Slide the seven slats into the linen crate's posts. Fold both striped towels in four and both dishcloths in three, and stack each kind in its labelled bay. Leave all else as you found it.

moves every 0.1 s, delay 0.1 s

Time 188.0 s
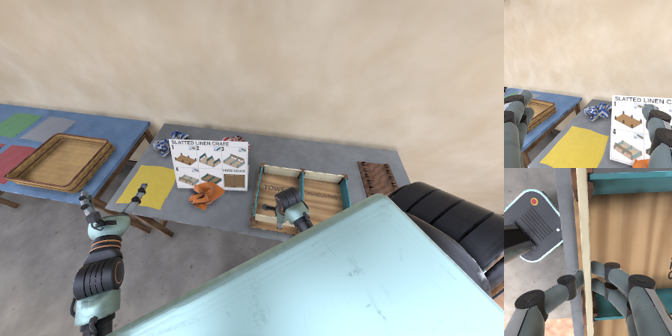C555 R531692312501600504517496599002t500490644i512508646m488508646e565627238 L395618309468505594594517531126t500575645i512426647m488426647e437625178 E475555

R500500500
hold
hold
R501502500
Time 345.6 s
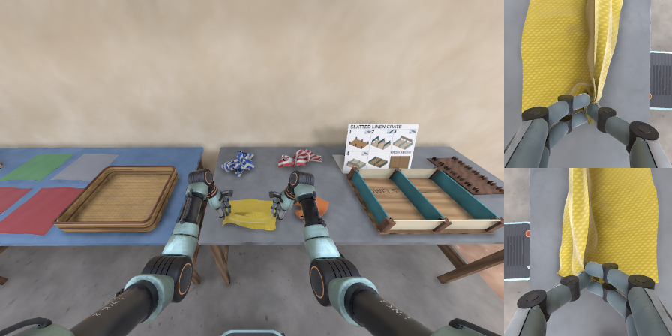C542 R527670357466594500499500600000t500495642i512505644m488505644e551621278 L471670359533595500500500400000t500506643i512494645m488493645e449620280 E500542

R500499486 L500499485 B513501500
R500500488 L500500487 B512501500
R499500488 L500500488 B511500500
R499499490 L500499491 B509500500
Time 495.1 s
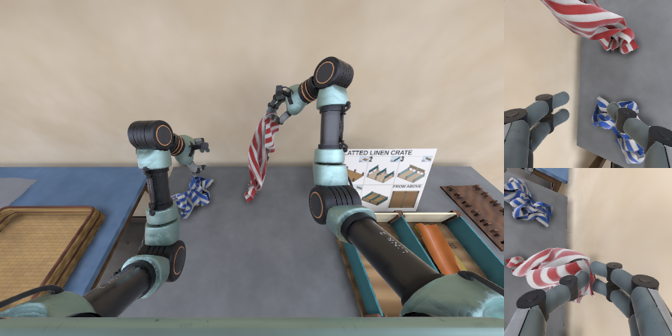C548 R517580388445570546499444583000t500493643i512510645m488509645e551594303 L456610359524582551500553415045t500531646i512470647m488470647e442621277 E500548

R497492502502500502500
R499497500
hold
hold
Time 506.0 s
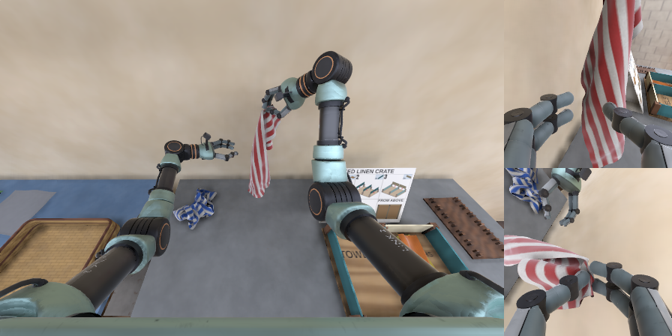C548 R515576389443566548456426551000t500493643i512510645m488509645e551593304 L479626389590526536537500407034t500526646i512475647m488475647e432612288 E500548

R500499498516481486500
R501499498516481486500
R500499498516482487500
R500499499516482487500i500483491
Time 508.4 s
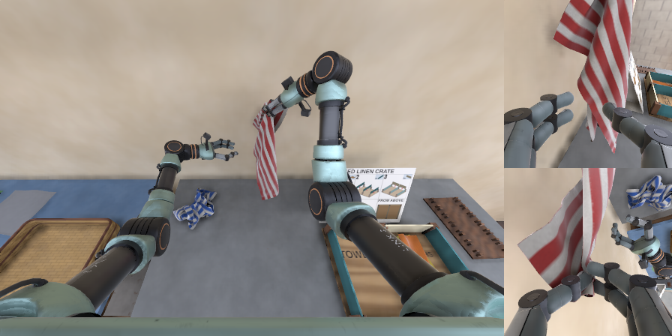C548 R515577389443567548448515416000t500496642i512507644m488507644e551593304 L479626389590526536537500407034t500526646i512475647m488475647e432612288 E500548

R500499499
hold
hold
hold
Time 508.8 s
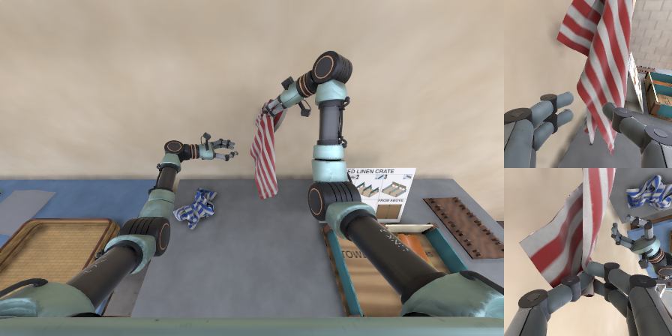C548 R515577389443567548447515416000t500496642i512507644m488507644e551592304 L479626389590526536537500407034t500526646i512475647m488475647e432612288 E500548

hold
hold
hold
hold
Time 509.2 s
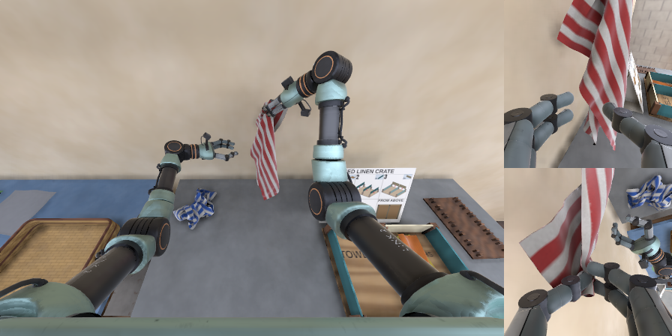C548 R515577389443567548447515416000t500496642i512507644m488507644e551592304 L479626389590526536537500407034t500526646i512475647m488475647e432612288 E500548

hold
hold
hold
hold
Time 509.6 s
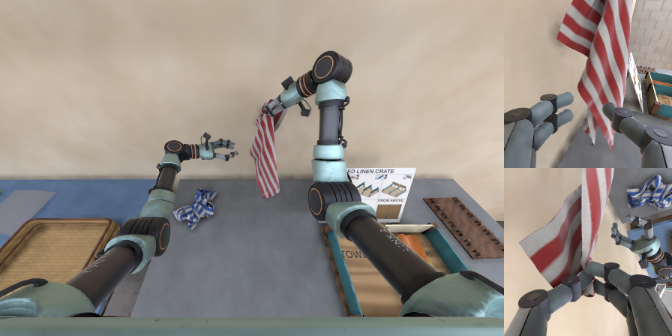C548 R515577389443567548447515416000t500496642i512507644m488507644e551592304 L479626389590526536537500407034t500526646i512475647m488475647e432612288 E500548

hold
hold
hold
hold
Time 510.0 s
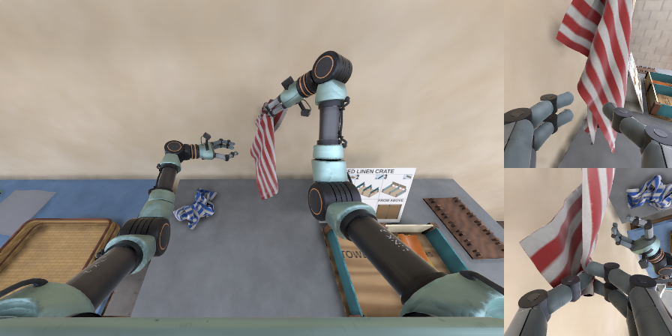C548 R515577389443567548447515416000t500496642i512507644m488507644e551592304 L479626389590526536537500407034t500526646i512475647m488475647e432612288 E500548

hold
hold
hold
hold
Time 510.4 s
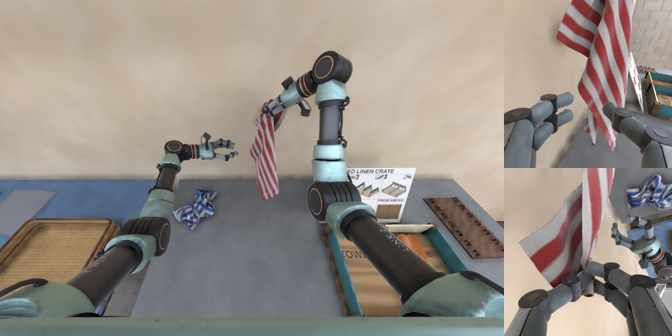C548 R515577389443567548447515416000t500496642i512507644m488507644e551592304 L479626389590526536537500407034t500526646i512475647m488475647e432612288 E500548

hold
hold
hold
hold
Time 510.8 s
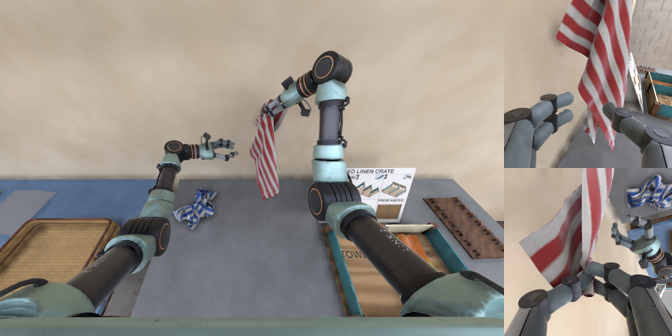C548 R515577389443567548447515416000t500496642i512507644m488507644e551592304 L479626389590526536537500407034t500526646i512475647m488475647e432612288 E500548

hold
hold
hold
hold
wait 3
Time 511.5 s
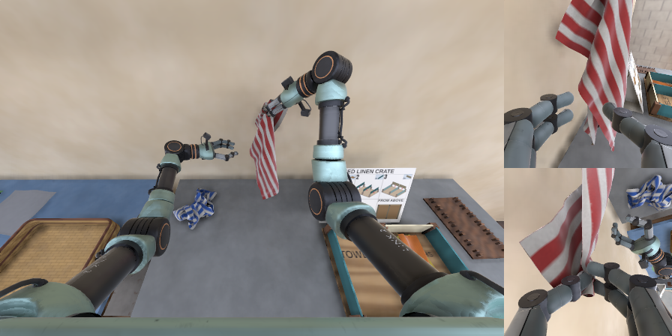C548 R515577389443567548447515416000t500496642i512507644m488507644e551592304 L479626389590526536537500407034t500526646i512475647m488475647e432612288 E500548

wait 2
R500499498501499500500 L500499498
R500499496501498501500 L499498497
R501499495501497501500 L498497496501501499500
R502499494501496501500 L497496494501502498500
R502499492502494502500 L496496493
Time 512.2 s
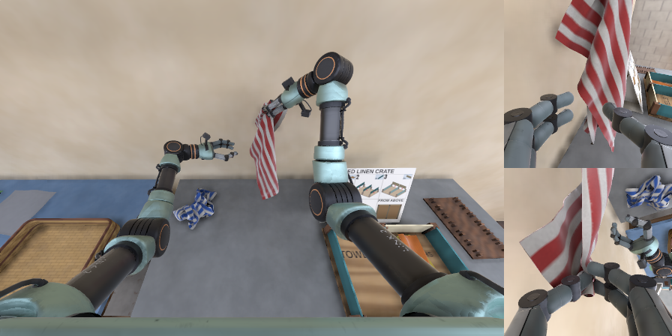C548 R515577389441566547449515415000t500496642i512507644m488507644e551593304 L479626389590526536537500407034t500526646i512475647m488475647e431612288 E500548

R501500491503493502500m500482491 L496496493500502498500
R502500491503493502500 L496496492501503498500
R502500491502493502500 L496496492501503498500
R501499491502493502500 L496496493500502498500
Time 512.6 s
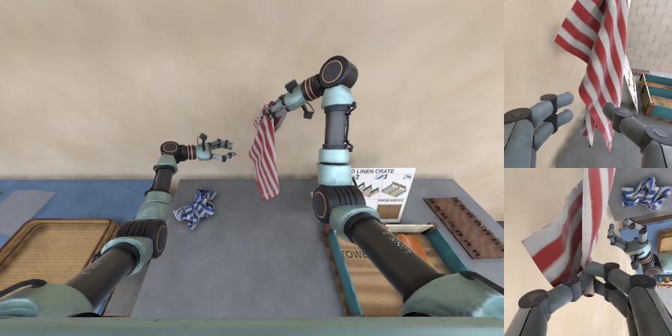C548 R516577385435563543457517411000t500496642i512507644m488507644e555595303 L477624386592522533534500406034t500526646i512475647m488475647e430613287 E500548

R501499491503493502500 L495496493500502498500
R502499491503493502500 L496495492501502498500
R502500491502493502500 L496495492501503498500
R502500491502493502500 L496496492
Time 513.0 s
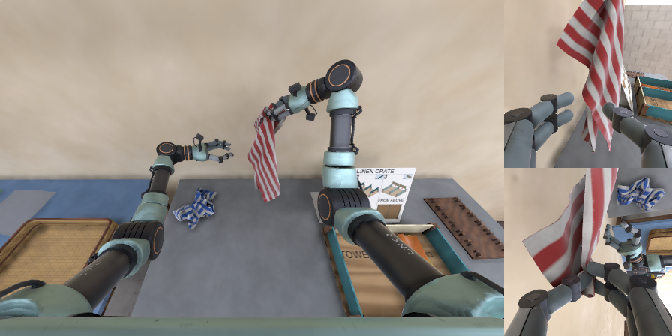C548 R516576382429559539466520408000t500496642i512507644m488507644e558597302 L475623383593520530531500405034t500526646i512475647m488475647e428613286 E500548

R502500491503493502500 L495495493500502498500
R502499491503493502500 L496496492500502498500
R501499491502493502500 L496495492501503498500
R502500492502493502500 L496496492501503498500
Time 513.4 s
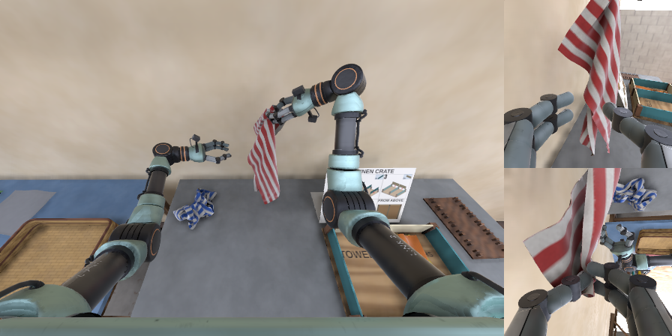C548 R517577379424556533475522406000t500496642i512507644m488507644e561598301 L473621380595517527528499404034t500526646i512475647m488475647e426614285 E500548

R502500491503493502500 L495496493501502498500
R501500491503493502500 L496496493500502498500
R501499491502493502500 L496495492500502498500
R502499491502493502500 L496495492501502498500
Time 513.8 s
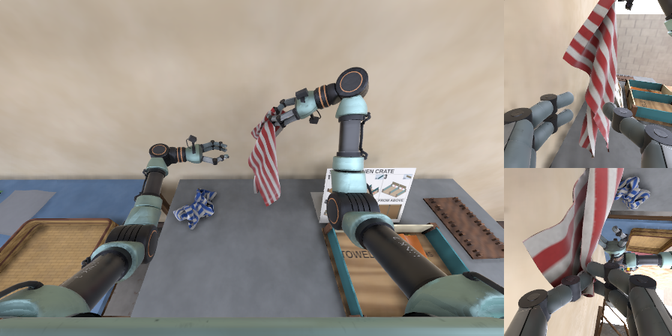C548 R517577376420553528482524405000t500496642i512507644m488507644e564599300 L471620378596515525525499403034t500526646i512475647m488475647e424614284 E500548

R502499491503493502500 L495496492501503498500
R501500491503493502500 L496495493501503498500
R501500492502493502500 L496495493500502498500
R502500492502493502500 L496496492500502498500
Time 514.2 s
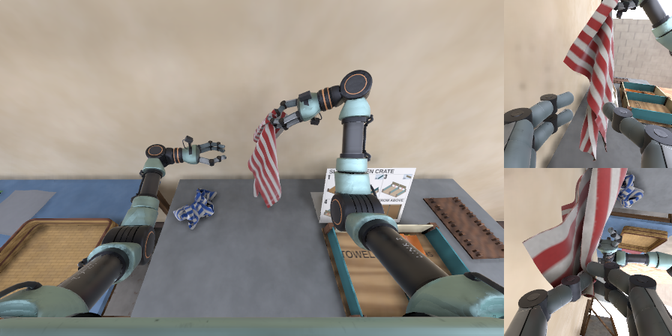C548 R518577372416549521492528404000t500496641i512507644m488507644e566600300 L469618375597511521521499402034t500526646i512475647m488475647e422614284 E500548

R502499491503493502500 L495496492501502498500
R501499491503493502500 L495495492501503498500
R501499491502493502500 L496496493501503498500
R501500491502493502500t500520488 L496496493500502498500
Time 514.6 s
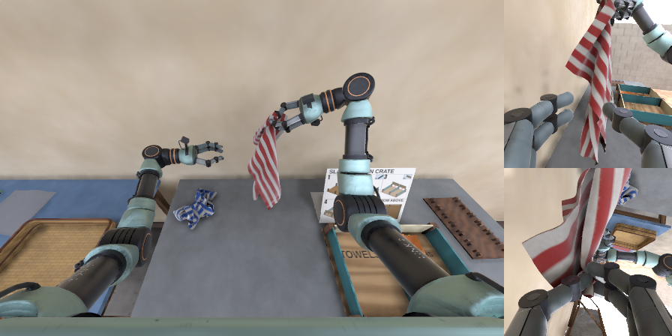C548 R518577369412546514501531405000t500496641i512507644m488507644e568600299 L467616372598508518518499402034t500526646i512475647m488475647e421614283 E500548

R502500492503493502500 L496496493500502498500
R502499491503493502500 L496495492501502498500
R501499491502493502500 L496495492501502498500
R501500491502493502500i500483491 L496496492501503498500
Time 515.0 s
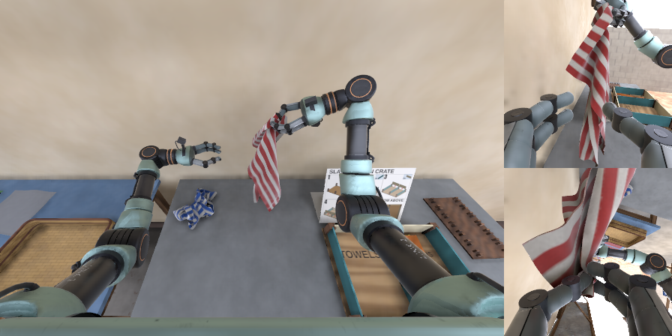C548 R519577365410543507510535407000t500496642i512507644m488507644e570600299 L466614369599505515515500401034t500526646i512475647m488475647e419614282 E500548

R501500491503493502500 L495496492500503498500
R501499491503493502500 L495496493500502498500
R501499492502493502500 L496496493501502498500
R501499492502493502500 L497495493501502498500
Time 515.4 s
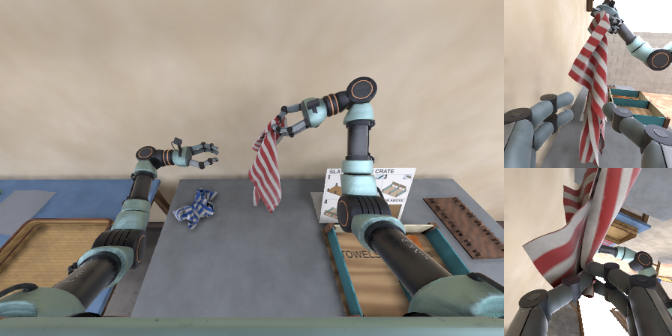C548 R519577362409541499518538409000t500496642i512507644m488507644e570600299 L464613366599503511511500401034t500526646i512475647m488475647e417614281 E500548

R501500493502495501500 L497496494500502499500
R501499495502496501500 L498497495
R501499496 L499498496500501499500
hold
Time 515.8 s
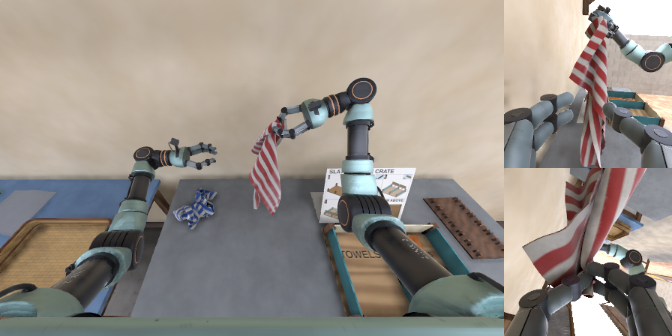C548 R519577360408539493524541412000t500496642i512507644m488507644e571600299 L462612364600501509509500400034t500526646i512475647m488475647e416614280 E500548

L500499499
L500499499
hold
hold
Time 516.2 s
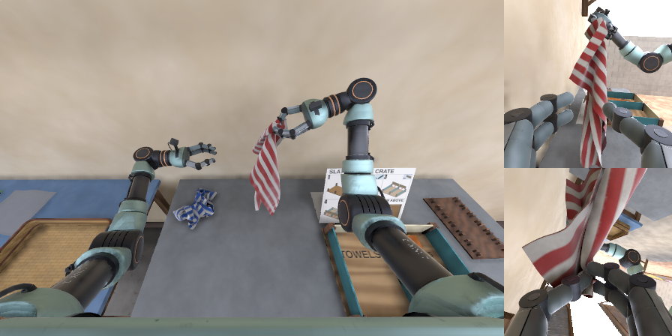C548 R519577359408539492525542412000t500496642i512507644m488507644e571600299 L462611364600500508508500400034t500526646i512475647m488475647e416614281 E500548

hold
hold
hold
hold
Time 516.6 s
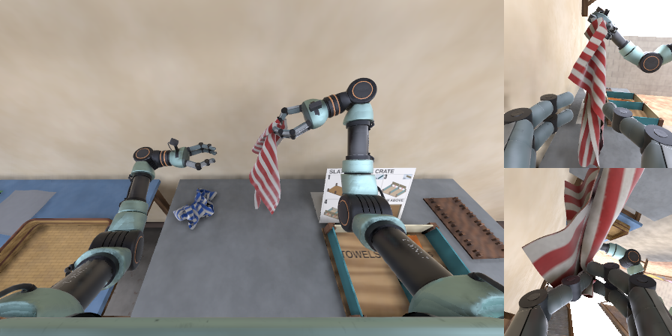C548 R519577359408539492525541412000t500496642i512507644m488507644e571600299 L462611364600500508508500400034t500526646i512475647m488475647e416614281 E500548

hold
hold
hold
hold
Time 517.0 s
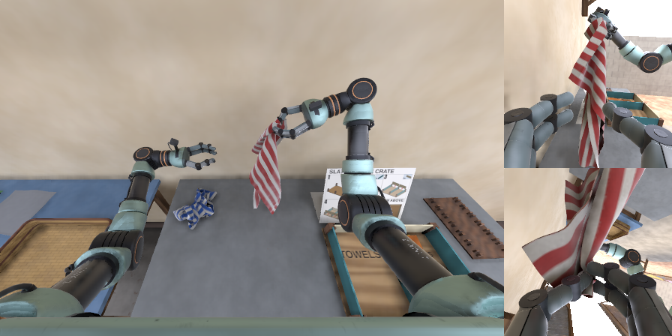C548 R519577359408539492525541412000t500496642i512507644m488507644e571600299 L462611364600500508508500400034t500526646i512475647m488475647e416614280 E500548

hold
hold
hold
hold
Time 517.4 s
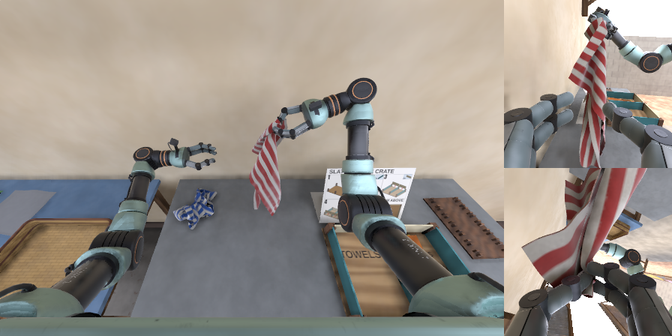C548 R519577359408539492525541412000t500496642i512507644m488507644e571600299 L462611364600500508508500400034t500526646i512475647m488475647e416614280 E500548

hold
hold
hold
hold
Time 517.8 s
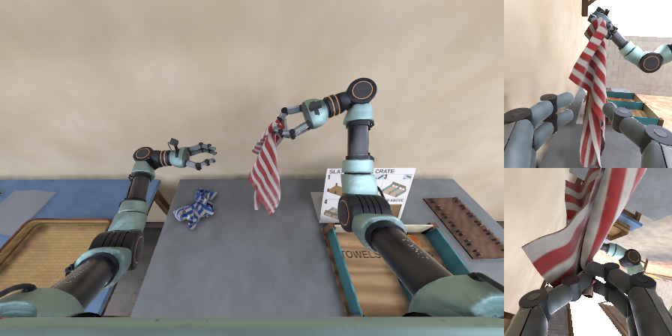C548 R519577359408539492525541412000t500496642i512507644m488507644e571600299 L462611364600500508508500400034t500526646i512475647m488475647e416614280 E500548

hold
hold
hold
hold
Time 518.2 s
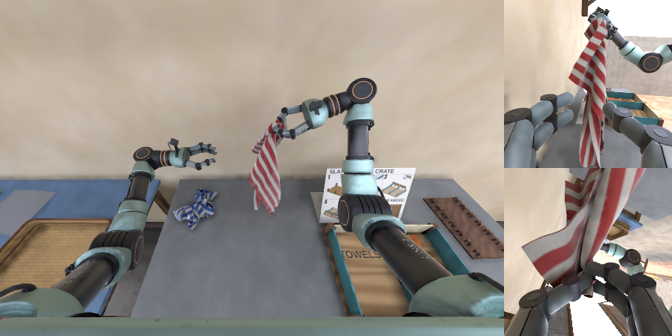C548 R519577359408539492525541412000t500496642i512507644m488507644e571600299 L462611364600500508508500400034t500526646i512475647m488475647e416614280 E500548

hold
hold
hold
hold
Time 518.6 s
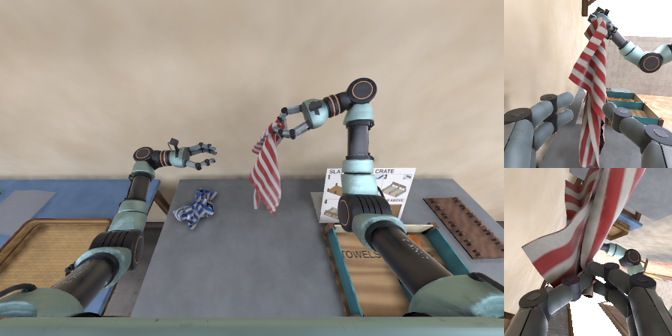C548 R519577359408539492525541412000t500496642i512507644m488507644e571600299 L462611364600500508508500400034t500526646i512475647m488475647e416614280 E500548

hold
R500499498
L500499499499501500500
R499498497501499500500 L500499498497501499500
R499497497 L501499498496502498500
R499496496501499500500 L501499498495502498500
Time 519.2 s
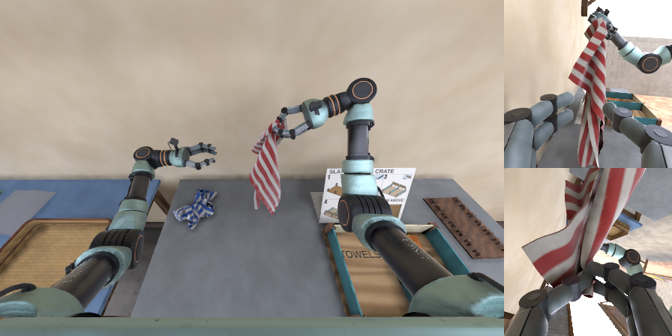C548 R519576359408539492525542413000t500496642i512507644m488507644e571600299 L462611364600500507507498400034t500526646i512475647m488475647e416614281 E500548

R499496496502499500500 L501498498495502498500
R499496496 L501498498494503498500
R499496496502500501500 L501498498494503498500
R499496496 L500498498494503498500
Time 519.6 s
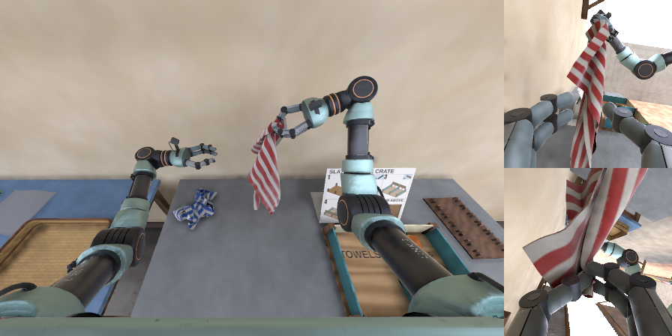C548 R519575358408539492526544414000t500496642i512507644m488507644e570600299 L462611364600497504504490401034t500526646i512475647m488475647e417613283 E500548

R499496496501499500500 L500499497494503498500
R499495496501499500500 L501498498494503497500
R499496496502499500500 L501499498493503497500
R499496496 L501498498494502498500
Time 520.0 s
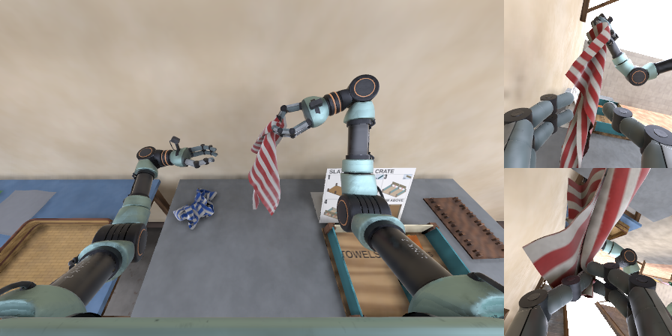C548 R518574357408539492527545415000t500496642i512507644m488507644e570600299 L463611363600494500499481402034t500526646i512475647m488475647e418612285 E500548

R499496496502499500500 L501498498494502498500
R498496495 L501498497494503498500
R498496495 L501499498494503498500
R499496496501499501500 L501499498494503498500
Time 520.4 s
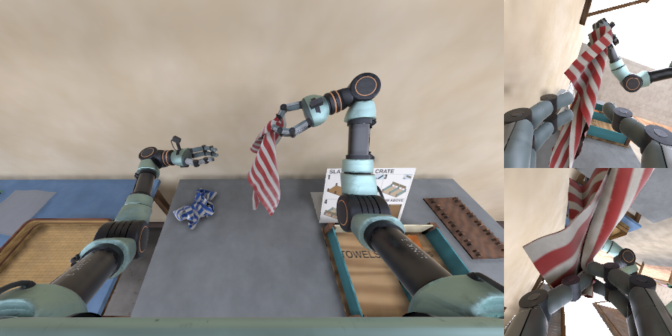C548 R518572356408539492527547416000t500497642i512507644m488507644e570600299 L463610363599490497494472404034t500526646i512475647m488475647e419611286 E500548

R499496496502499501500 L501499498494503498500
R499496496 L501498498494503498500
R499496496502500500500 L501498498494502498500
R499496496502499500500 L501498497494502498500
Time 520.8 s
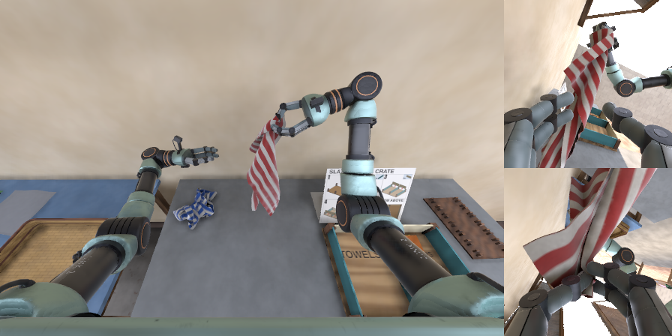C548 R517571354408538492528549417000t500497642i512507644m488507644e570600299 L463610362599487494489463408034t500526646i512475647m488475647e420609288 E500548

R499496496 L501499497494503497500
R499495496501499500500 L501499498494503497500
R499495496502499500500 L501499498494503498500
R499496496 L501498498494503498500
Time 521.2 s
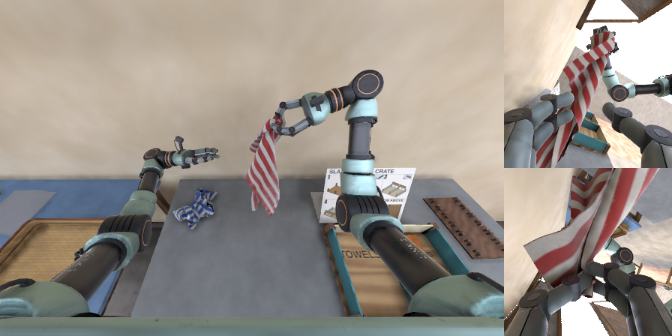C548 R517569353408539492529550418000t500497642i512507644m488507644e569600299 L464609362598482492484456412034t500526646i512475647m488475647e421609289 E500548

R498496496 L501498498494503498500
R498496495501500500500 L501498498494503498500
R499496496502499500500 L500499497494502498500
R499496496502499501500 L500499497493502498500
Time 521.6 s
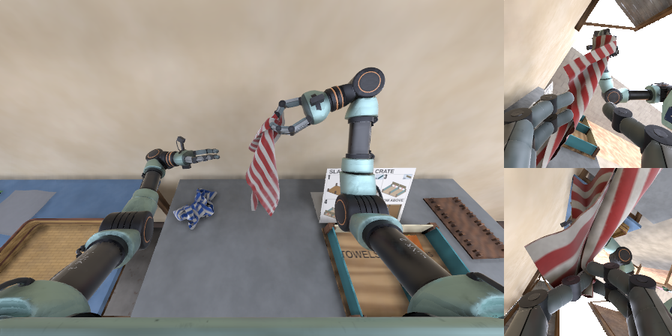C548 R516568352408539492529552420000t500497642i512507644m488507644e569600299 L464609361597479489479448417034t500526646i512475647m488475647e422607291 E500548

R499496496 L501499498494503498500
R499496496502500500500 L501498498494503497500
R499496496 L501498498494503498500
R499496496502499500500 L501499497494503498500
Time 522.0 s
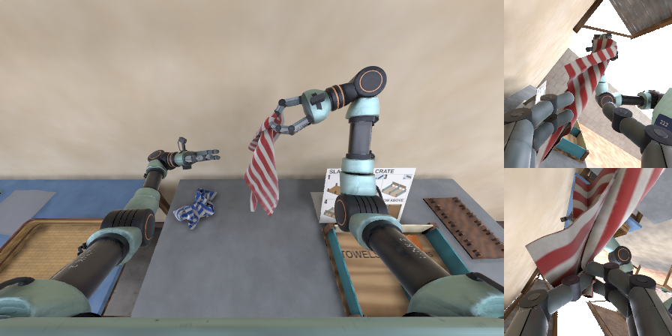C548 R515567351408539492529554421000t500497642i512507644m488507644e569600299 L464608361596474488474442423034t500526646i512475647m488475647e423606292 E500548

R499496496 L501498497494503498500
R499496496501499500500 L501498497494502497500
R499495495501499500500 L501498498494502498500
R499495496502499500500 L501499498494503498500
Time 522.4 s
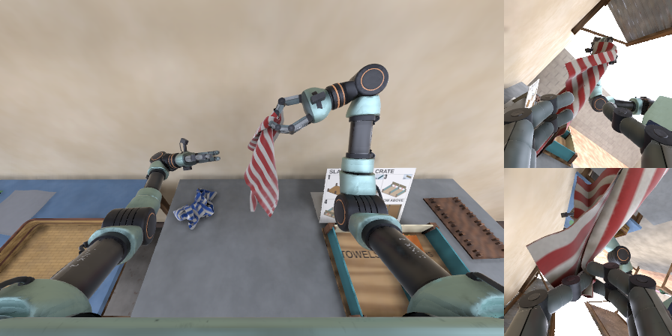C548 R515565350408539492530555422000t500497642i512507644m488507644e568600300 L464608360594470486469436430034t500526646i512475647m488475647e424606292 E500548

R499496496 L501498498494503498500
R499496496502500500500 L501498497494503497500
R499497496 L501499497494502498500
R499498497501499501500 L501499498496501499500
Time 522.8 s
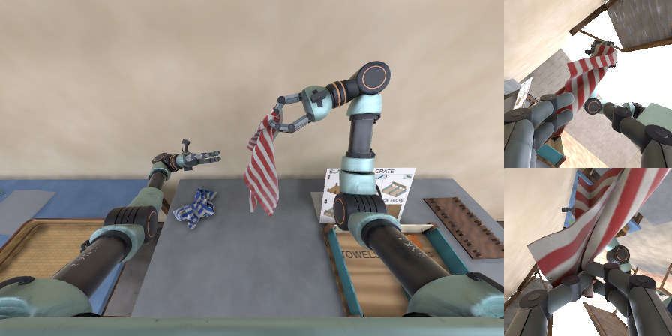C548 R514564349408539492531557424000t500497642i512507644m488507644e568599300 L464608360593465485464431437034t500526646i512475647m488475647e425605293 E500548

hold
R500499499500500500500
hold
hold
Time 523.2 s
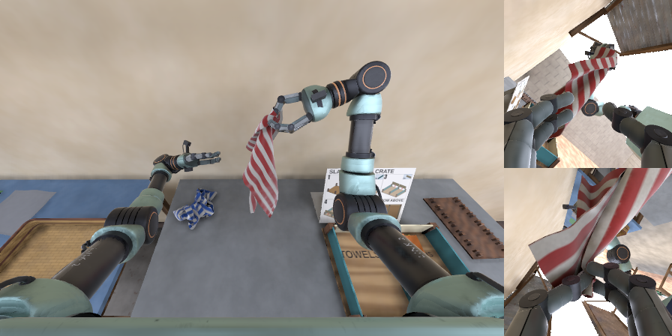C548 R514563349408539492531558424000t500497642i512507644m488507644e568599300 L465608360592464486463429440034t500526646i512475647m488475647e425606293 E500548

hold
R500499498
L500499498
R500499498
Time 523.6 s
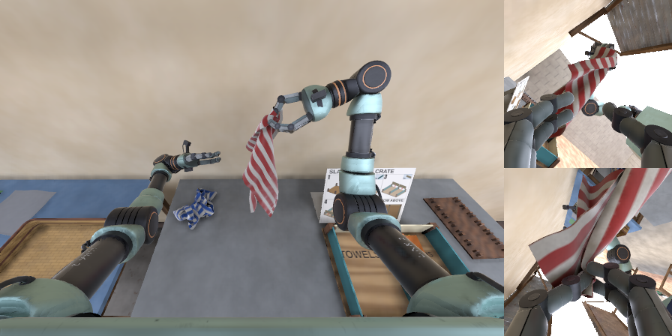C548 R514563348408539492531558424000t500497642i512507644m488507644e568599300 L465608360592464486463429440034t500526646i512475647m488475647e425606293 E500548

L500499498
hold
hold
R500498497501500500500 L500499498498502499500
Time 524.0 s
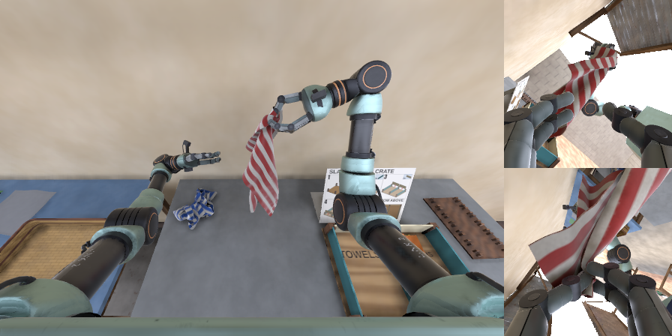C548 R514563348408539492531558424000t500497642i512507644m488507644e568599300 L465608360592464486463429440034t500526646i512475647m488475647e425606293 E500548

R499497496 L501498497495503498500
R499496496502499500500 L502498497494503498500
R499496496 L501499497494503498500
R499495495 L501498498494503498500
